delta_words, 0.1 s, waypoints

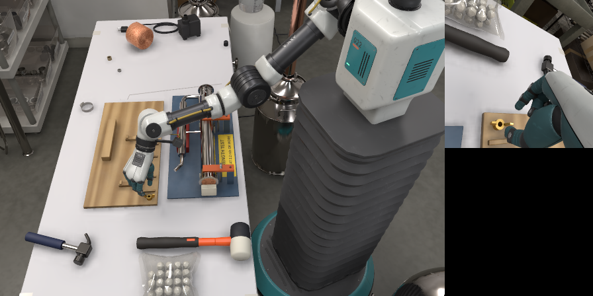R -243 1054 746, 0 100 0, -41 0 -91, 15, tips 15 25 124, 15 68 125, 7 43 74, -10 40 66, -22 39 60. Base. Camera 1870, 0 76 66, 100 0 0

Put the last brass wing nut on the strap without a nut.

R away 1t500500500i500500500m500500500r500500500l500500500 B500500499
